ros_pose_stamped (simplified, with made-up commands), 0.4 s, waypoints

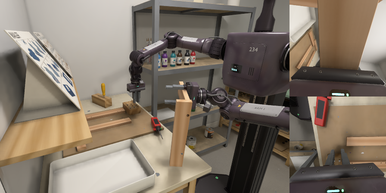R 522 -422 159, 0 0 -100, 99 12 0, 20. L 512 -47 327, 90 -44 3, 3 11 99, 59. Base. Camera 861 525 574, -36 -86 -36, -92 39 -1
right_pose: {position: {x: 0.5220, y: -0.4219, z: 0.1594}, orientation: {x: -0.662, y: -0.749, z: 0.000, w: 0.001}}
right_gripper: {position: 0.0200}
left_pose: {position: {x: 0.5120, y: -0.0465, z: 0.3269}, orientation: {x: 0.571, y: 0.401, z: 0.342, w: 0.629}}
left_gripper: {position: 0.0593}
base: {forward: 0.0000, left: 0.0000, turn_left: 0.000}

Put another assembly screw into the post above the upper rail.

right_pose: {position: {x: 0.5250, y: -0.5186, z: 0.1420}, orientation: {x: -0.708, y: -0.706, z: 0.000, w: 0.001}}
left_pose: {position: {x: 0.4945, y: -0.0814, z: 0.2986}, orientation: {x: 0.656, y: 0.247, z: 0.476, w: 0.531}}
left_gripper: {position: 0.0497}
base: {forward: -0.0001, left: 0.0000, turn_left: 0.000}
